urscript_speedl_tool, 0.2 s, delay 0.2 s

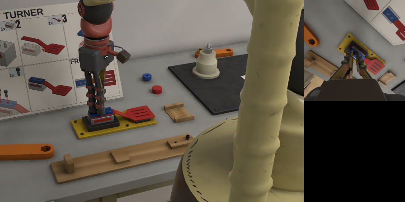R -122 703 1168, 0 100 -1, 44 0 90, 8. Camera 1594, 2 51 86, 100 -3 0

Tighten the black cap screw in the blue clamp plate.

speedl(in_tool([0.001, -0.013, 0.000, 0.00, -0.01, 2.19]), a=5)
rq_move(255)
